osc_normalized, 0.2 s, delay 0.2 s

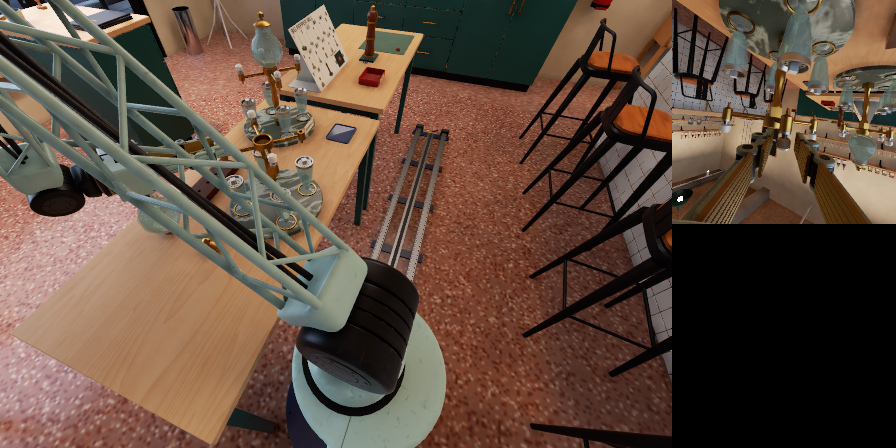R 547 -314 276, -50 -86 -12, 87 -50 0, 39. Base. Camera 9 140 727, 24 -58 -78, -93 -38 0

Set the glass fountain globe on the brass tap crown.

[0.073, 0.063, 0.085, 0.118, -0.028, -0.072, 0.10, 0.000, 0.000, 0.000]
